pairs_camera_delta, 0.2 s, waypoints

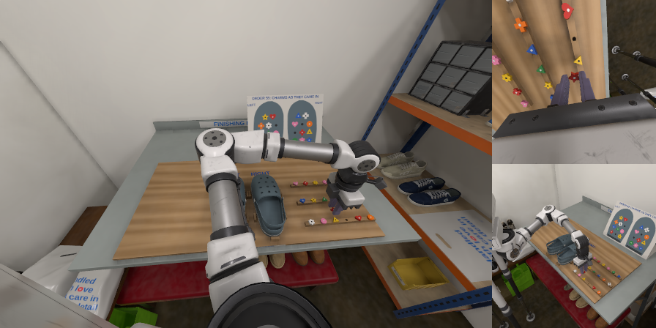R 302 150 560, 6 75 65, 8 65 -76, 20. Base. Camera 570, 0 -75 -66

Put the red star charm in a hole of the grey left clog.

position x=-47 y=-21 z=-11 rotation rx=-1.0 ry=+1.3 rz=-1.5 grip=-20 | base forward=-1 left=+0 turn_left=+0.0
